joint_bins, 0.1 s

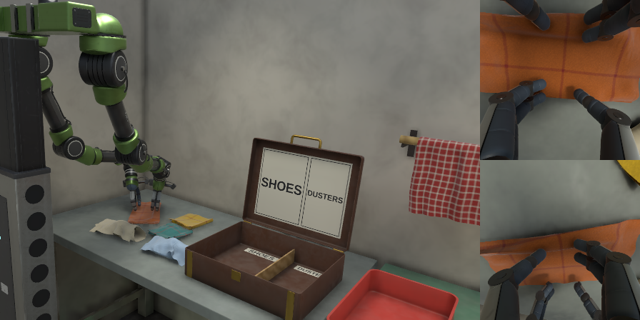R joints -25 27 48 25 -40 153, 584 69 818, -10 9 -99, -75 -66 2, 42, tips 0 -30 145, 12 29 146, -12 29 147. L joints -1 16 63 32 -105 40, 522 141 818, 10 -11 -99, -76 -65 0, 42, tips 0 30 146, 12 -29 147, -12 -29 146. Torso joints 748. Base. Camera -780 -1379 1532, 80 56 -23, 58 -81 5

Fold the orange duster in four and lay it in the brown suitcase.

128 128 127 128 128 128 85 128 128 128 128 128 128 128 128 128 128 128 127 128 128 128 85 128 128 128 128 128 128 128 128 128 128 128 128 128
